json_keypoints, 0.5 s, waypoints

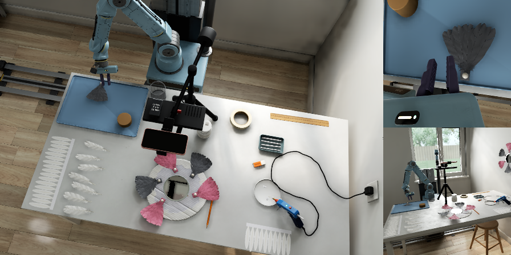R 322 -288 69, 68 20 -70, 22 -97 -6, 20. Base. Camera 1147 266 1617, -40 -4 -92, -18 98 4
{"arm": {"points": [239.9, -311.4, 153.7, 317.5, -268.2, 70.6, 326.5, -307.0, 68.3]}, "base": [0.0, 0.0, 0.000]}

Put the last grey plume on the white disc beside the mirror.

{"arm": {"points": [176.2, -337.3, 145.1, 261.8, -306.7, 64.2, 266.5, -346.4, 64.0]}, "base": [0.0, -0.2, 0.000]}
